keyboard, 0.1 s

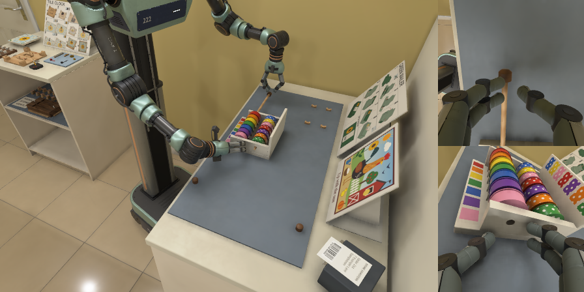R 68 742 848, 68 45 58, 73 -49 -47, 41, tips 0 -30 145, 12 28 147, -12 29 147. L 253 694 1222, 0 100 1, 90 0 -43, 16, tips 0 17 145, 12 -16 146, -12 -16 146. Base. Camera 782, 0 66 76, 100 0 0

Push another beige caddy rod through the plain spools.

L> d7 f5 w11 x1
